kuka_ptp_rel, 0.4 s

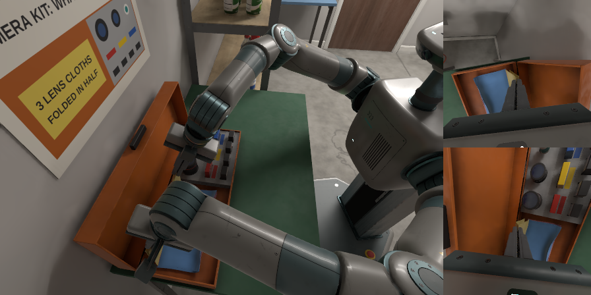R joints 120 -4 -113 58 -76 77 -17, 772 64 939, 42 -8 -91, -88 24 -42, 3. L joints 115 33 -107 65 -75 72 -74, 827 270 938, 40 -13 -91, 88 -23 42, 2. Torso joints 462. Base. Camera 668 466 1503, -5 -65 -76, -100 10 -2

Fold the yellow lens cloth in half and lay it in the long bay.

R: PTP_REL {A1 0.18, A2 0.75, A3 -0.42, A4 4.82, A5 -0.87, A6 -1.39, A7 3.96}
R: GRIP(3.2)
L: PTP_REL {A1 -0.11, A2 2.96, A3 -0.38, A4 5.64, A5 -1.40, A6 -1.89, A7 2.30}
L: GRIP(3.2)
